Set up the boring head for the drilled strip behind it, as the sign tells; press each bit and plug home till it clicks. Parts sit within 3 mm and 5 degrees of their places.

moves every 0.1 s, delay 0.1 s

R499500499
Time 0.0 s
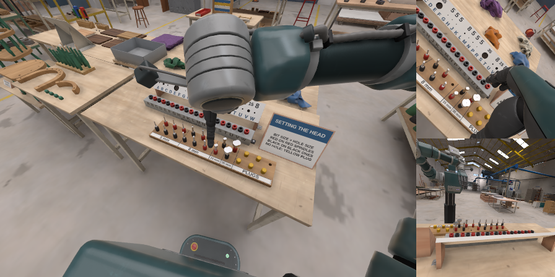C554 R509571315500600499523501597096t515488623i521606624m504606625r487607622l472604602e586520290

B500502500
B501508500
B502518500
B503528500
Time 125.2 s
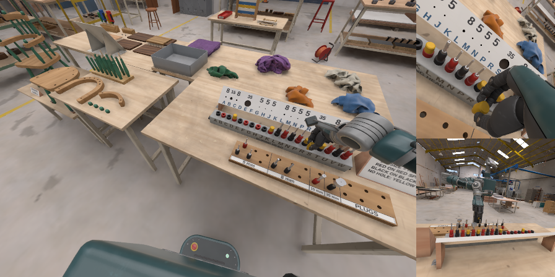C553 R601617334500600500545500589013t516531624i524559625m506559626r490542556l478542551e627557234

R459500540
R459501539
R459500539e479501551
R460500539e475501550
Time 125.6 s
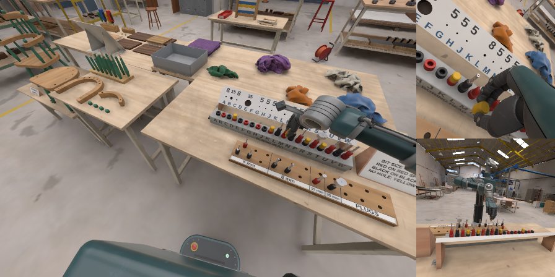C553 R585618350500600500545500589013t516531624i524559625m506559626r490542556l478542551e622558256

R460500540500501500500e472502548
R459501539e468503547
R459503539e466505543
R460506538e463506541
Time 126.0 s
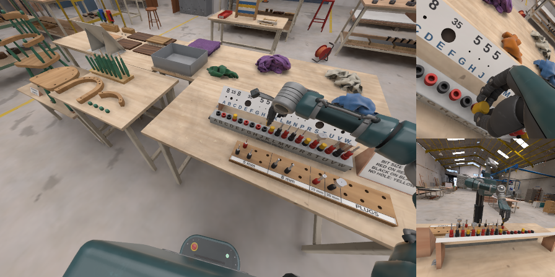C554 R570618367500600499546501589013t516531624i524559625m506559626r490542556l478542551e611559276

R462511537t500516495r500501500e461508538
R469515530501501500500t500519494i498492498m499490496
R477518522t500521493i498491497
R487518511i498490496m499489495
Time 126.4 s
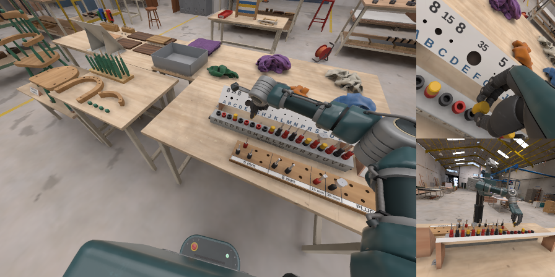C554 R557623381500600499546501589013t515531624i523559625m506559626r490543556l478542551e596561291

R494514504t501521493
R498507501m500488495
hold
hold
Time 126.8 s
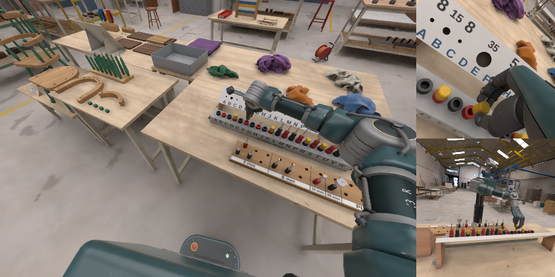C554 R554628383500600500546500589012t514531624i523559625m506559626r490543556l478542551e592565294

hold
R498501499499500498500t503528488i498487495m499485492
R496503499498500495500t503530487i498486495m499484492
R495504499498500495500
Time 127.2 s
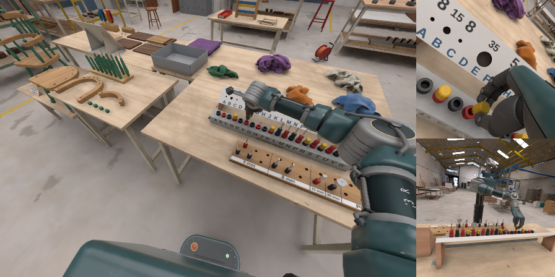C554 R554629383502600499547500589012t515532624i524559625m506559626r490543556l478542551e591565295

R497504499
R499504499500500499500
R500505499
R499505499
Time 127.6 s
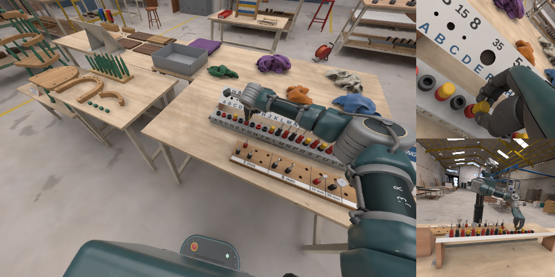C554 R554630383505600498546500589011t515533624i524558625m505559626r490543556l478542551e589565296

R498505499
R498505499
R498507499
R499506499
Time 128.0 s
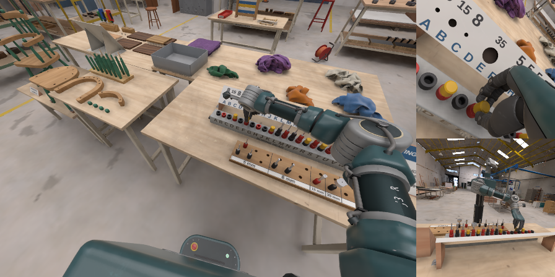C554 R554633383505600498546499589011t515533624i525559625m505559626r490543556l478542551e589567296

R499505499
R499505499
R499508499
R499510499
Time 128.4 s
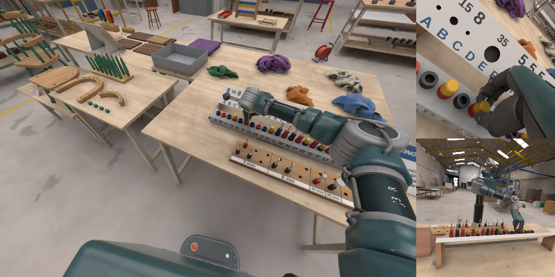C553 R554634384505600498546499589011t514533624i524558625m505559626r490543556l478542551e589568296

R499512498
R499513498
R499515498e497505501
R499516498e497505501
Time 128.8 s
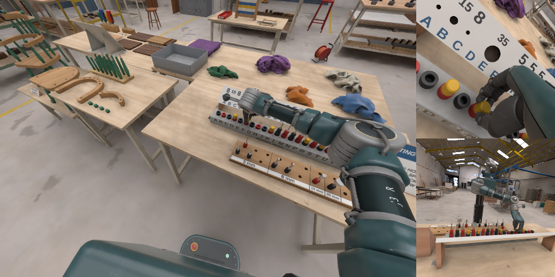C553 R554635385505600499546498589011t514532624i524557625m505558625r490543556l478542551e588569297

R499516498e498504501
hold
R499501501500500500500
hold
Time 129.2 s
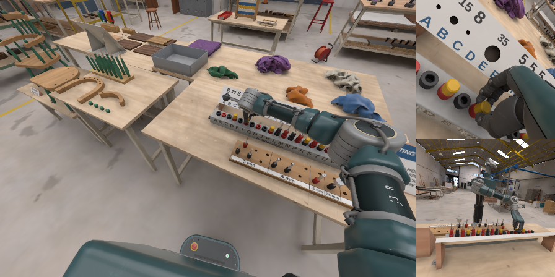C553 R554635385506600499546498589011t514532624i524557624m505558625r490543556l478542551e588568298

hold
hold
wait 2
R499500500t502518495i498494498m500492497
R499498500t500502500i500499500m500499500
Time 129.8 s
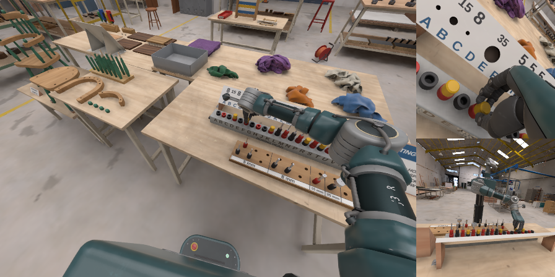C553 R554635384506600499547498588011t514531624i524556624m505558625r490543556l478542551e588568297

Rt500499500i500501500m500501500
R499498500t500499500i500501500m500502500
R499496500t500499499i500502499m500502499
R499494499t500499500i500503500m500502500
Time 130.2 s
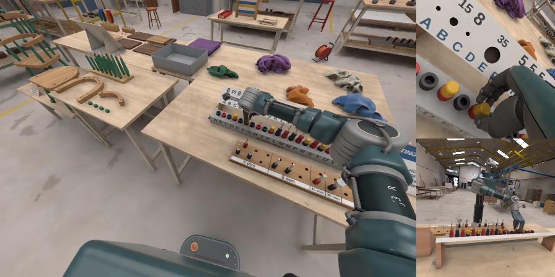C554 R553634384505600499546498589016t513528624i524558625m505560626r490543556l478542551e588567296

R502489496t501494499i500509500m500509499r500498502l500499501
R506485491t502488500i500515501m501514500r500499504l501498505
R513483481t501485500i500518501m501517500r500497505l500498503
R519485471t501491500r500499506l501498505
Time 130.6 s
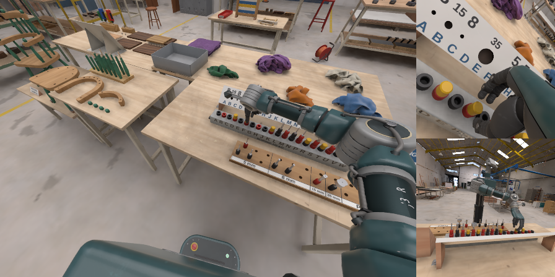C554 R555630382506600499546498589036t515520624i524570625m505571625r490541559l478540554e591565295

R527489462t500496500l500499504
R531493456500499501500i500503500r500501503e540493463
R534497453r500500502l500500502e539494459
R534499452r500500502l501500502e536495456
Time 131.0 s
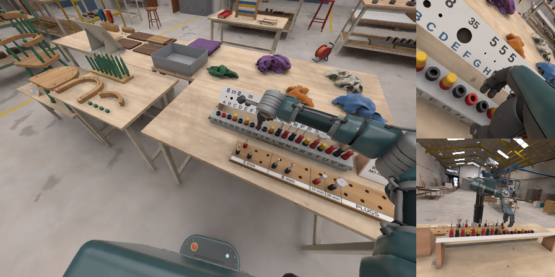C554 R566626366505600500546498589052t515513624i524580626m506580626r490541564l478539558e604563283

R533501452
R533501452
R534501452500499501500
R534500452
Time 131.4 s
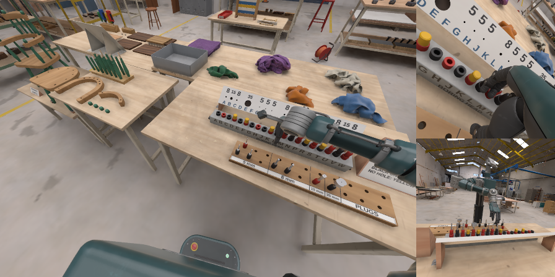C554 R580627347504600500546498589052t515513624i524580625m506580626r490540566l479539560e618562264

R534500452
R533501452
R534501453
R534501453499499501500
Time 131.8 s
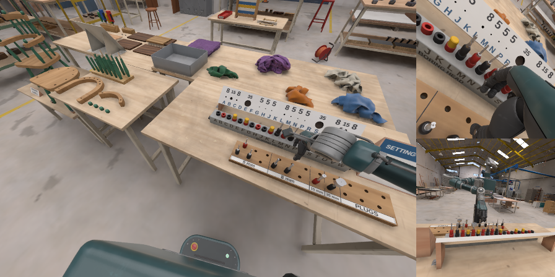C553 R594627327503600500545499589052t515513624i524580625m506580626r490540566l479539560e626560240

R535500452
R535500452
R537500455
R538501460
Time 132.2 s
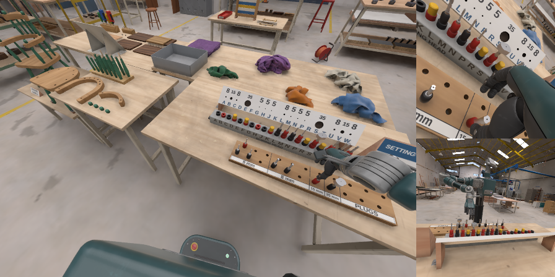C553 R608627308502600500544499590052t515513624i524580625m506580626r490540566l479539560e626557214

R538502473500499501500
R534502487e494498479
R524502501
R513501508
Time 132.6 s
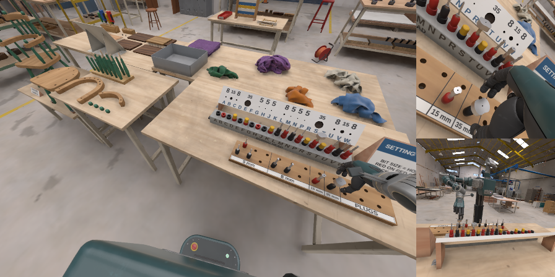C553 R623628299500600500544500590052t515513624i524580625m506580626r490540566l479539560e623553199

R504500507500500500500
hold
hold
hold
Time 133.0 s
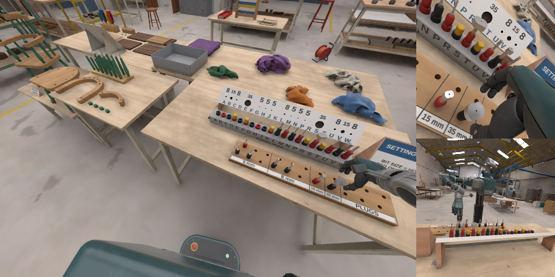C553 R625628301500600500544500590052t515513624i524580625m506580626r490540566l479539560e623554200

hold
R498511499t500503501i499497500m500497500
R498523499t500505501i499495500m500495500
R498532499t500505500i500495500m500495500
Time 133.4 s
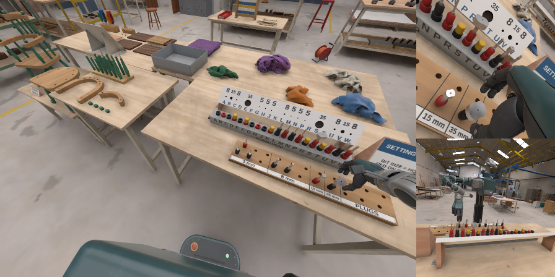C553 R625631301500600500544500590049t515514624i524579626m506579626r490540566l479539560e623554201

R499532499t500505500i500495500m500495500
R498528499t500505500i500495500m500495500
R499521499t500504500i500495500m500495500
R498513500t500505500i500495500m501495500
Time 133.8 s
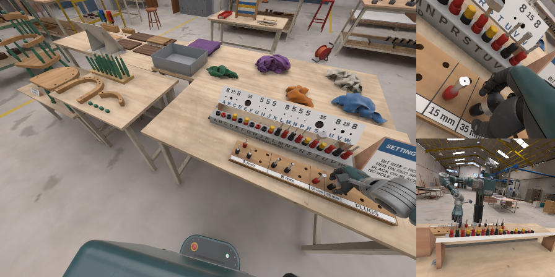C553 R625642301500600500544500590038t515520625i524573626m506573626r490540566l479539560e625556205

R499507499t500505500i500495500m501495500
Rt500505500i500494500m500495500
R499500499t500505500i500494500m500494500
Rt500505500i500494500m500494500
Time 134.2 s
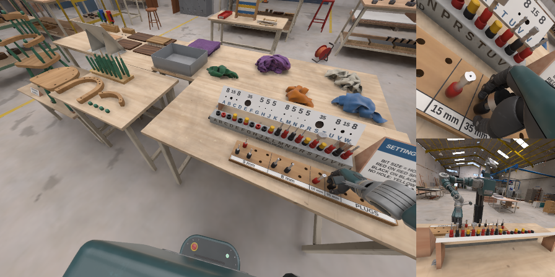C553 R625646301500600500544500590025t515526625i524566626m506566626r490540566l479539560e625556207

Rt500505500i500494500m500494500
Rt500505500i500494500m500494500
Rt500501500i500494500m500494500
Rt500506499i500497499m500498499
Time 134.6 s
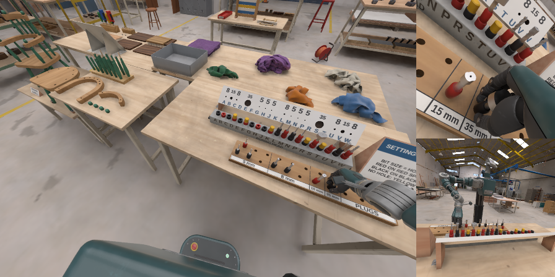C553 R625646301500600500544500590015t515530625i524560626m507559626r490540566l479539560e625556207

Rt501515496i499495498m499495497r500500498l500500498
Rt502523492i498492496m499492495r500500497
Rt503523491i498490496m499491495l501500497
Rt503523492i497487496m500489495r500500497l501500497
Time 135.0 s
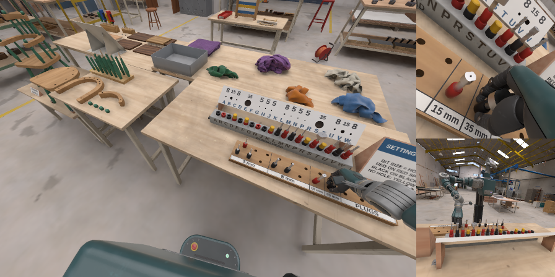C553 R625646301500600500544500590011t515532624i524559626m506558625r490540564l479539558e625556207

Rr500500497
Ri497487495l500500498
Rt502522492r500500497l500500498
hold
